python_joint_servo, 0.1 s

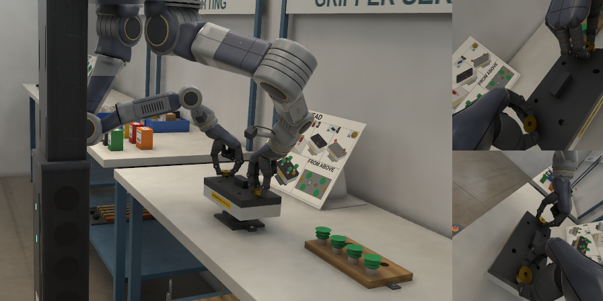R joints 65 77 -121 102 107 -42 -66, 355 -159 122, 0 0 -100, 2 100 0, 21, tips 14 28 124, 24 64 125, 6 64 125, -10 40 60, -21 39 54. L joints 28 -17 -51 118 -13 -69 -3, 355 38 122, 0 1 -100, -93 36 0, 21, tips 15 -28 124, 24 -65 126, 6 -64 125, -10 -40 59, -21 -40 54. Torso joints 731. Base. Camera -358 -1336 514, 45 87 -21, 89 -45 6
right.servo_j([1.126, 1.345, -2.104, 1.789, 1.861, -0.726, -1.158])
right.gripper.move(0.021)
right.move_thumb(0.014, 0.028, 0.124)
right.move_index(0.024, 0.064, 0.125)
right.move_middle(0.006, 0.064, 0.125)
right.move_ring(-0.010, 0.040, 0.060)
right.move_little(-0.021, 0.039, 0.054)
left.servo_j([0.481, -0.301, -0.896, 2.052, -0.223, -1.208, -0.044])
left.gripper.move(0.021)
left.move_thumb(0.015, -0.028, 0.124)
left.move_index(0.024, -0.065, 0.126)
left.move_middle(0.006, -0.064, 0.125)
left.move_ring(-0.010, -0.040, 0.059)
left.move_little(-0.021, -0.040, 0.054)
torso.move(0.731)
base.move(0.000, 0.000, 0.000)

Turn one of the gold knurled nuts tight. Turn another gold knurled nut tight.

right.servo_j([1.154, 1.405, -2.200, 1.880, 1.715, -0.501, -0.826])
right.gripper.move(0.006)
right.move_thumb(0.018, 0.044, 0.120)
right.move_index(0.022, 0.056, 0.123)
right.move_middle(0.006, 0.058, 0.123)
right.move_ring(-0.010, 0.041, 0.057)
right.move_little(-0.021, 0.040, 0.053)
left.servo_j([0.454, -0.247, -0.784, 2.049, 0.035, -1.254, -0.352])
left.gripper.move(0.006)
left.move_thumb(0.016, -0.042, 0.120)
left.move_index(0.023, -0.055, 0.123)
left.move_middle(0.006, -0.059, 0.123)
left.move_ring(-0.010, -0.041, 0.057)
left.move_little(-0.021, -0.041, 0.052)
